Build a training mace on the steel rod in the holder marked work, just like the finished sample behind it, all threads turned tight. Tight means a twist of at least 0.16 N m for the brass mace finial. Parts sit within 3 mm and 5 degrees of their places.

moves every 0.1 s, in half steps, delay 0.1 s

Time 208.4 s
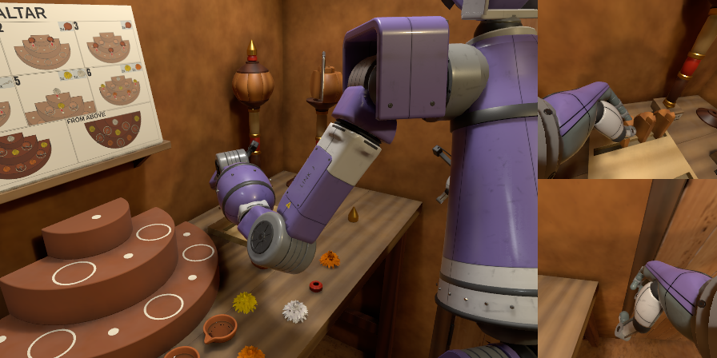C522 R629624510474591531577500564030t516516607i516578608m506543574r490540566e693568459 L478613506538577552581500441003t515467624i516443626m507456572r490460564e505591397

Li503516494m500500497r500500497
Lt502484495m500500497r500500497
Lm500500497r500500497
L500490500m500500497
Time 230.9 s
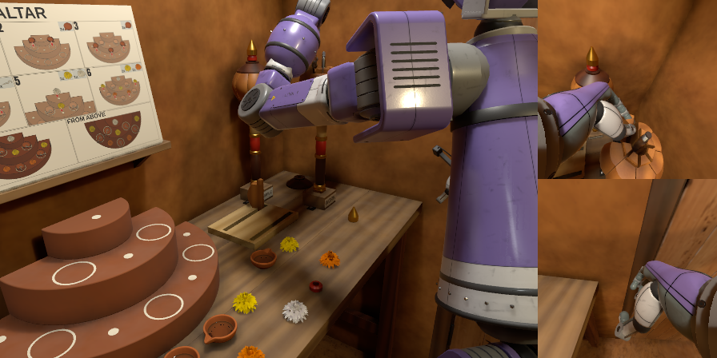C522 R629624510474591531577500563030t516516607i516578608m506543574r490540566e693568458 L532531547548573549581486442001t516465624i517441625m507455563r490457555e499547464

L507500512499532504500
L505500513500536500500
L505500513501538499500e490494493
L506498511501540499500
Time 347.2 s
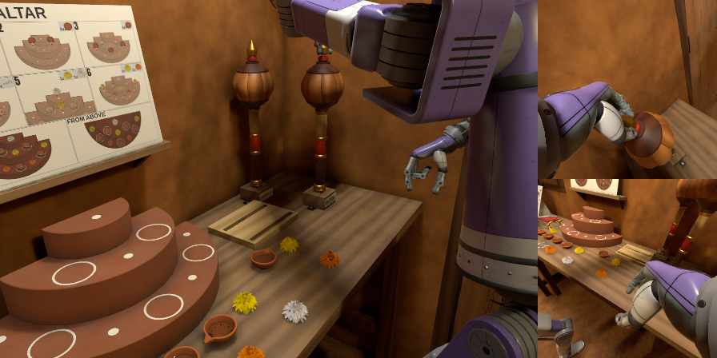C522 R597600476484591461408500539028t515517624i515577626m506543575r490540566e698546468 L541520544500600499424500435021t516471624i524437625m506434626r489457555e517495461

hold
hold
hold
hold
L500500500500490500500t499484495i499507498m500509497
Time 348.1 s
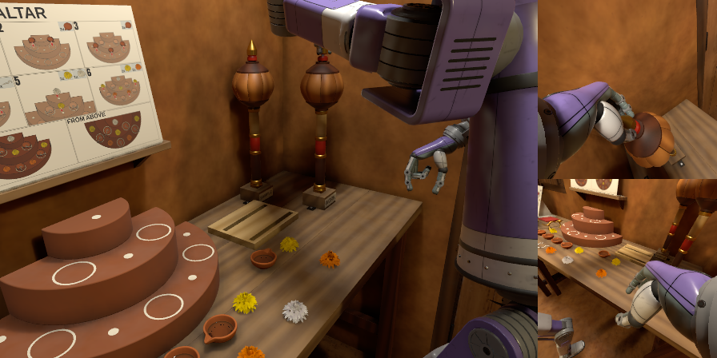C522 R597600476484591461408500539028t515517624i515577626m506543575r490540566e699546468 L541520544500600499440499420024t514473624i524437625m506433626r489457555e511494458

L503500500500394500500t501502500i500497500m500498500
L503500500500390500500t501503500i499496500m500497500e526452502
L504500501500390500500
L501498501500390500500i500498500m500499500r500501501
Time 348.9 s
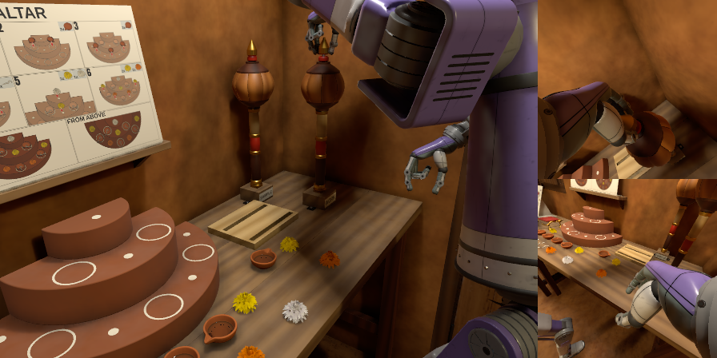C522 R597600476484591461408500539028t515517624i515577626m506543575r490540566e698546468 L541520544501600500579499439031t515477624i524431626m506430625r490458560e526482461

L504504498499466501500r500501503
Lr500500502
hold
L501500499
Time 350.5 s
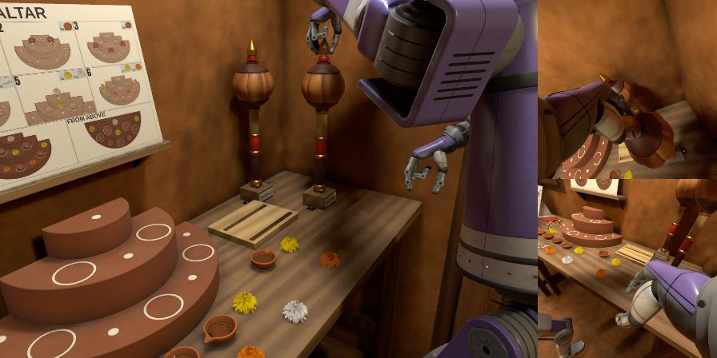C522 R597600476484591461408500539028t515517624i515577626m506543575r490540566e698546468 L542520544500600500590500457021t516471624i524436625m505434626r490460562e535483464

L497500497500606497500t501474490i498513495m501515494r500499497
L499500499500612497500t501470488i498515494m500516493
L499500499501610499500t501467486i498516494m500518492r500499498e425532469
L499500499501608499500t502465485i497517494m499519492r500499498
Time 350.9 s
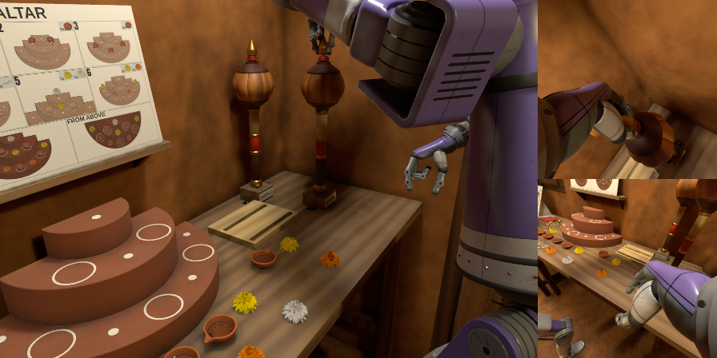C522 R597600476484591461408500539028t515517624i515577626m506543575r490540566e699546468 L541520544500600499531499405020t516471624i524437625m506435625r490459558e511486455

L497500500501608499500
L496500502501604499500t502466485r500499499
L497500503501596499500
L500500503499588499500
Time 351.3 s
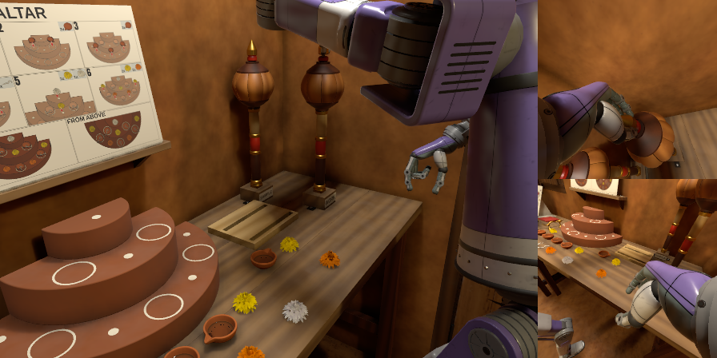C522 R597600476484591461408500539028t515517624i515577626m506543575r490540566e699546468 L541520543500600500464500407020t516471624i524436625m505435625r490458557e507492455

L499500501499572499500
L501500501500536500500
L500500500501510501500
Lt500468487i498516495m501517493r500499499
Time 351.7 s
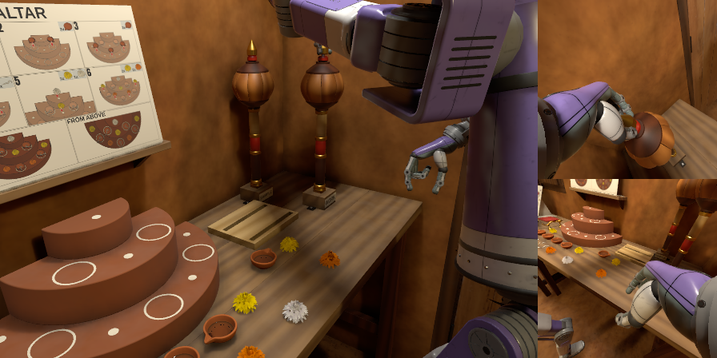C522 R597600476484591461408500539028t515517624i515577626m506543575r490540566e699546468 L541520544500600500425500434020t516470624i524436625m504435626r490458556e517495461

L499500499500500500500t498476491i498512496m501513495
Lt498478492i498511496m501512495
L501500501500492500500t500490497i499505498m500506498
L500500500500480500500t501499500i500499500m499500500r500501501e477496487
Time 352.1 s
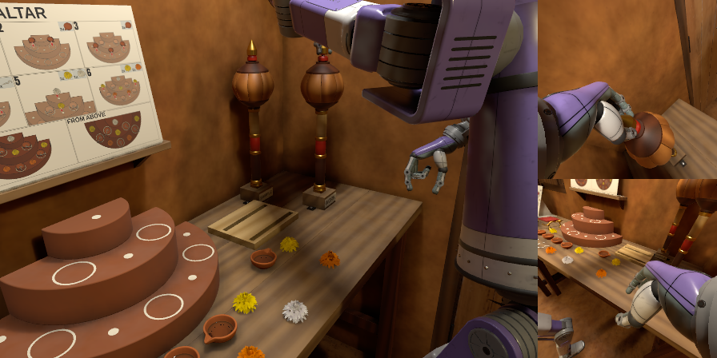C522 R597600476484591461408500539028t515517624i515577626m506543575r490540566e698546468 L541520544500600500424500435021t515471624i523437625m505434626r490457555e516495461

L499500499500452500500t501500500i500498500m499499500
L499500499500420500500t502500500i500498500m499499500
L501502499500404500500t501501500i500498500m500498500
L503500500500398500500t501503500i500497500m500496500e489458479
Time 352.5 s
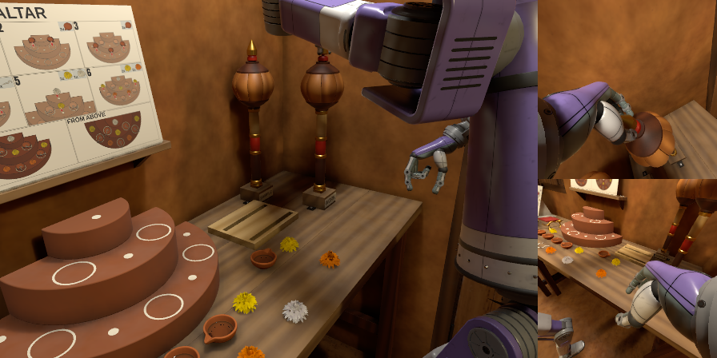C522 R597600476484591461408500539028t515517624i515577626m506543575r490540566e698545468 L541520544500600500451500413025t515473625i524434625m504433626r490458556e509493456

L504500501499394499500i500496500m500496499
L504498501500392500500i500498500m500498500
L501498501500392500500t500501500m500501500r500501503e562464525
L501500501500388500500m501502500r500501505
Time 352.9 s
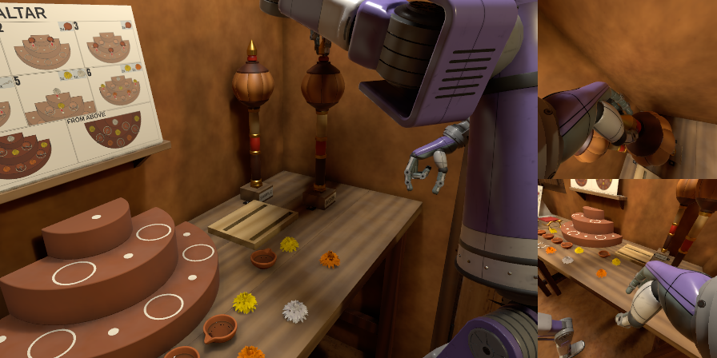C522 R597600476484591461408500539028t515517624i515577626m506543575r490540566e698546468 L541520544500600499534499406031t516476625i524430625m504429626r490458557e514483456

L501500501500394500500t499500500r500501505
L504498501500398503500r500501505
L504498501499414501500m501500500r500501505
L504502498499450501500
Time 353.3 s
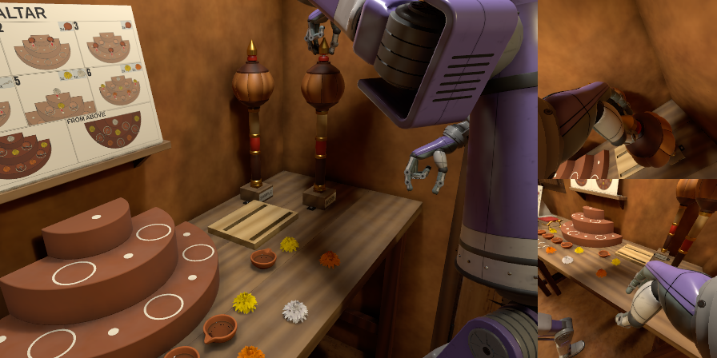C522 R597600476484591461408500539028t515517624i515577626m506543575r490540566e698546468 L541520544500600500589500454031t515476625i524431625m505431626r490459563e535483465

hold
hold
hold
hold
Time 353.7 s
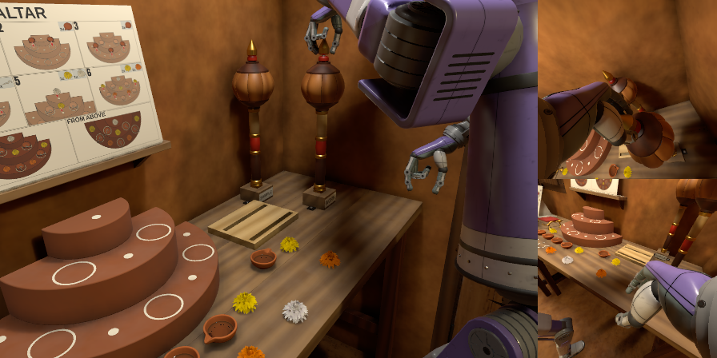C522 R596600476484591461408500539028t515517624i515577626m506543575r490540566e698546468 L541520544500600500594500467031t515476625i524431625m506430626r490460566e539484466

hold
L503500500
hold
hold
L500500500501500499500t500498500i500501500m500502499
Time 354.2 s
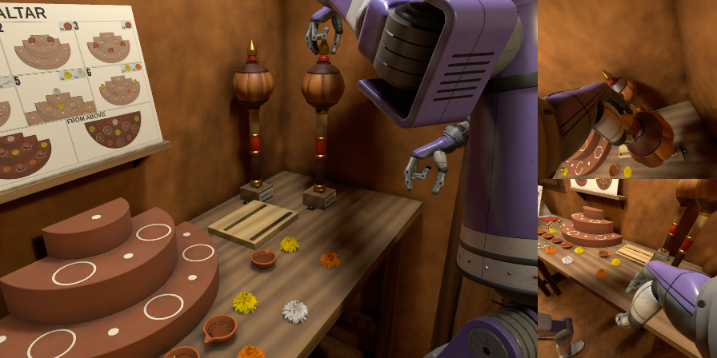C522 R597600476484591461408500539028t515517624i515577626m506543575r490540566e699546468 L542520544500600500594500467031t515476625i524431625m506430626r490460566e539484466

L499500499501502499500t500493500i500506500m500506500
L496498499500512500500t500492500i500508500m500501500
L497498500500526500500t500492498i499502499m500504498r500500499
L500500500500558500500t501482494i499505498m500508496r500500497
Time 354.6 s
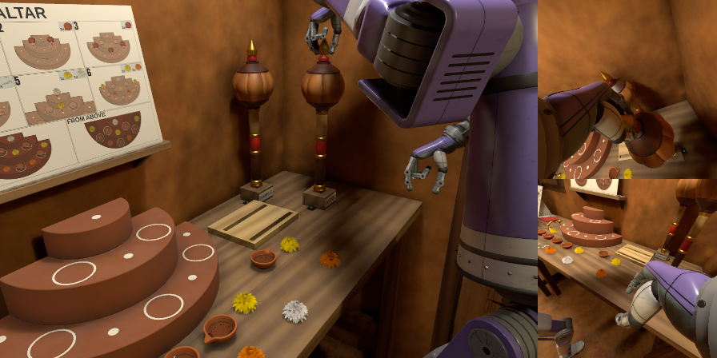C522 R597600476484591461408500539028t515517624i515577626m506543575r490540566e699546468 L541520544500600500592500461024t515472625i524435626m506432626r490460566e536483465

L499500499500590500500t502478491i498508496m500512495
L496500496501606499500t501478492i499510497r500500497
L497498497501606499500t501476490i498512496m499514494r500500497
L499498499501582499500t501473489i498513496m499515494
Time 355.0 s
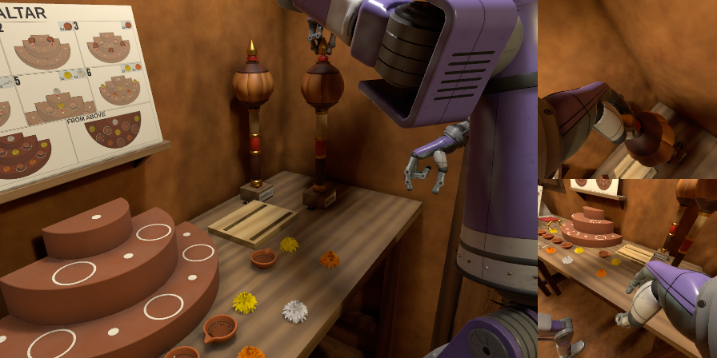C522 R596600476484591461408500539028t515517624i515577626m506543575r490540566e699546468 L541520543500600500542500409021t517470624i524434625m506433625r490460562e514485457

L499498501500552500500t501471488i498514496m499516494r500500497
L499498501500540500500t501470487i498516495m500518493e480508489
L500498500499538499500t500473489i498515496m500516494r500499497
L499498499500536497500t499477492i499511497m500513495
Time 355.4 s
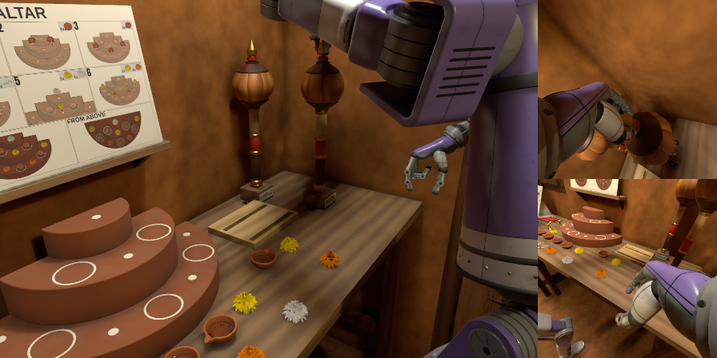C522 R597600476484591461408500539028t515517624i515577626m506543575r490540566e699546468 L541520543500600500513500401020t517470624i523435625m506434625r490460559e509488455

L497498500501540499500t499479492i499510497r500499498
L497498500500562500500t499476491i499511496r500499498
L500498500500586500500t499478492i498510497m499512496r500499499
L499498501500594500500t499476491m499513495r500498499
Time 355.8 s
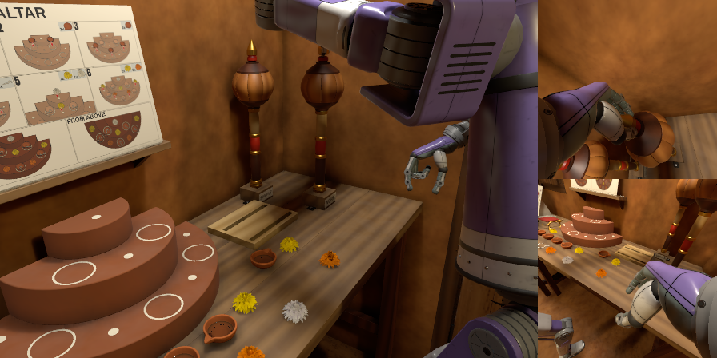C522 R597600476484591461408500539028t515517624i515577626m506543575r490540566e699546468 L541520543500600500475500403021t516470624i524435625m506433625r490458556e506492454

L499498501500594500500t500473489i498512496m500515494
L500498500500574500500t501470488i498514495m500517493
L503498500501538499500t501469487i498515495
L501498499501512501500
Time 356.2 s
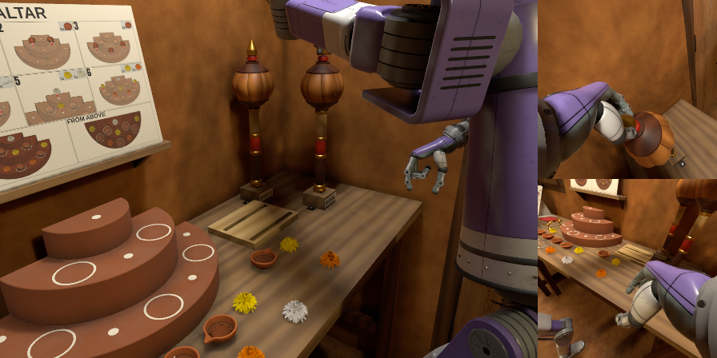C522 R597600476484591461408500539028t515517624i515577626m506543575r490540566e699546468 L541520544501600500425501434020t516470624i523435625m506434625r490456555e516496461

Lt500471488i499514495m500516493
Lt499479492i499510497m500512495
Lt499478492
Li498509497
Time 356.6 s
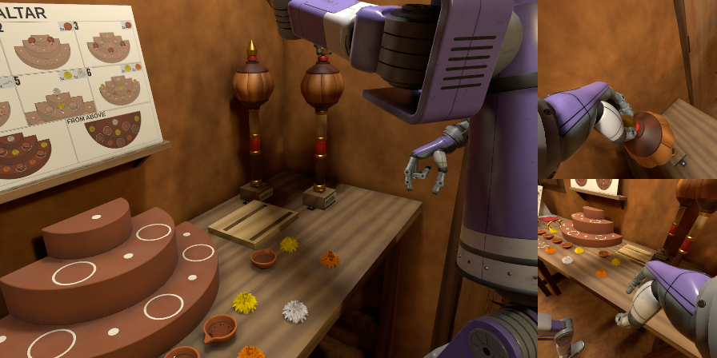C522 R597600476484591461408500539028t515517624i515577626m506543575r490540566e699546468 L541520544500600500424500435021t515470624i524436625m506433625r490456555e516495461

L499496499
hold
hold
L500496500t500476491i499510497m499513495
Lt500473489i498512496m499515494
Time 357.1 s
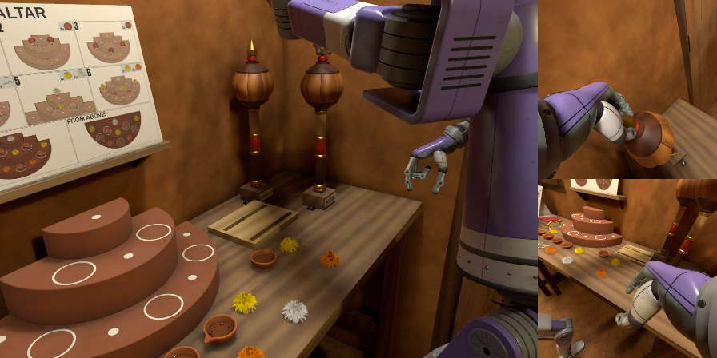C522 R597600476484591461408500539028t515517624i515577626m506543575r490540566e699546468 L541520543500600500424500435021t515470624i524436625m506433625r490456555e515495461

L500496500t500477492i499510497m500513495
L500496500500490500500t500491498i499504499m500505499
L500496500500476500500t500501500i500499500m501500500e475494482
L500496497500446500500t500501500i500498500m500499500
L500498497499416499500t501501500i500498500m500498500
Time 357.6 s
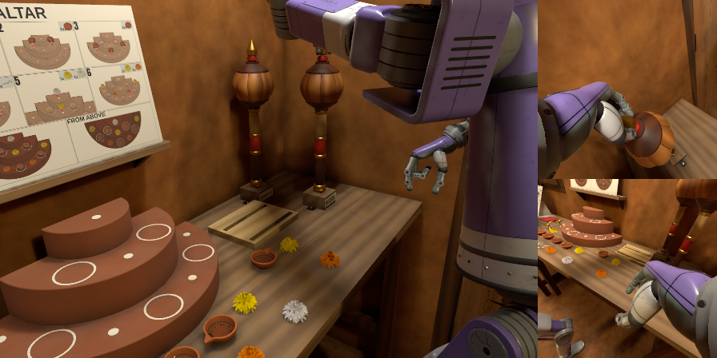C522 R597600476484591461408500539028t515517624i515577626m506543575r490540566e699546468 L541520544500600500430500429023t514472624i524435625m506433626r490456555e513495459

L501502499499398499500t501501500i500498500m500498499
L503502500500394500500i500499500
L504500501500392500500e520454497
L503500500501392499500m500501500
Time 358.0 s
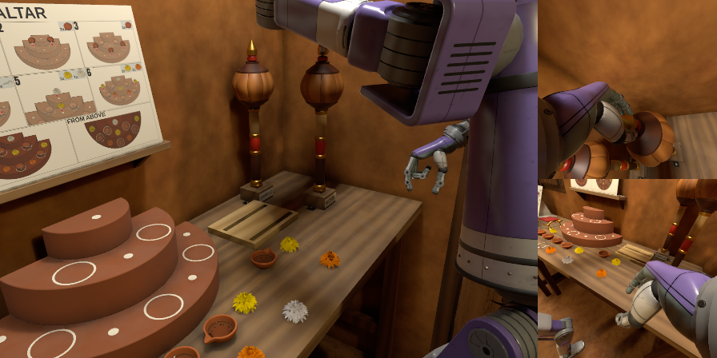C522 R597600476484591461408500539028t515517624i515577626m506543575r490540566e699546468 L541520543500600500491500400027t515473624i524432625m507430625r490456555e507490454

L501498501500388500500
L501502501500390500500
L503500503500394500500e603486545
L503500503500394500500i500501500
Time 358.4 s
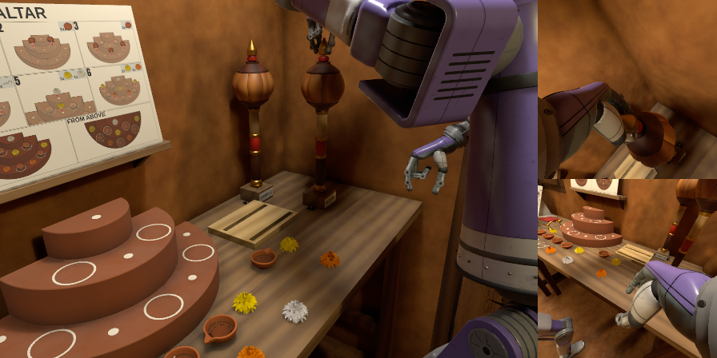C522 R597600476484591461408500539028t515517624i515577626m506543575r490540566e698546468 L541520543501600500564500423028t515474624i524432625m507431625r490456555e519483459

L503498500499424501500t500500499
L503502497497464500500
L500502497t500501500r500501502
Lr500502503
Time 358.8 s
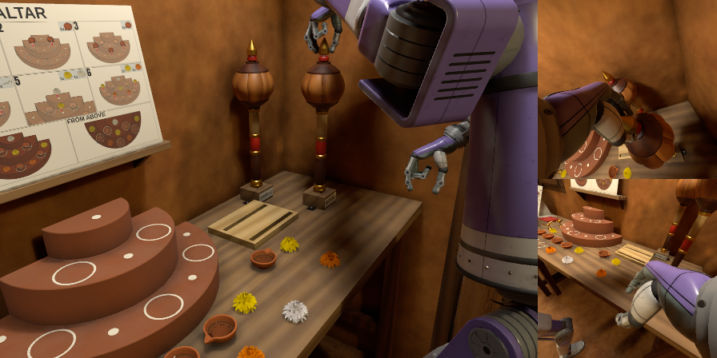C522 R597600476484591461408500539028t515517624i515577626m506543575r490540566e698546468 L541519544500600500594500466028t515474624i524433625m507431625r490456555e537484465

Li500499500r500502504
Lr500501503
Lr500500502
L500502500r500501504
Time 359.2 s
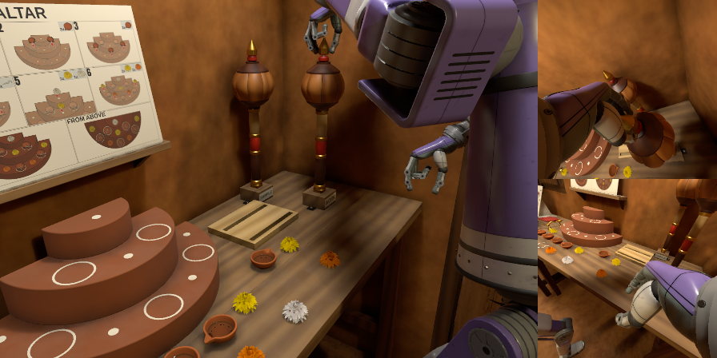C522 R597600476484591461408500539028t515517624i515577626m506543575r490540566e698546468 L541520544501600500594500467029t515475624i524432625m507431625r490459559e537484465

Li500499500r500501505
hold
L501500501r500500503
hold
